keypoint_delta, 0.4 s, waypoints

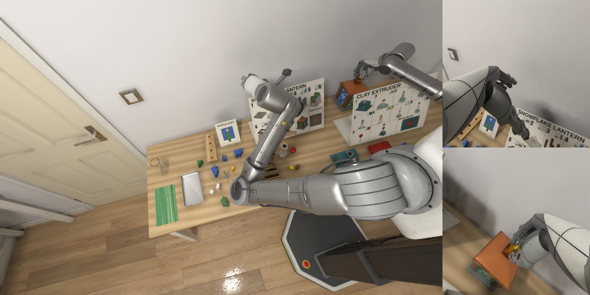R 649 875 892, -1 100 -1, -34 1 94, 16, tips 16 34 134, 25 67 135, 6 66 135, -11 46 60. L 79 595 633, 35 72 59, 79 11 -61, 104, tips 9 10 133, 25 -112 135, 6 -113 135, -11 -113 131. Base. Camera 1853, -13 86 50, 99 15 0

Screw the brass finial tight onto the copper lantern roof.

R499500499478501517523500486t502519494i498490497m500491496r500500500 L499500500 B500500500
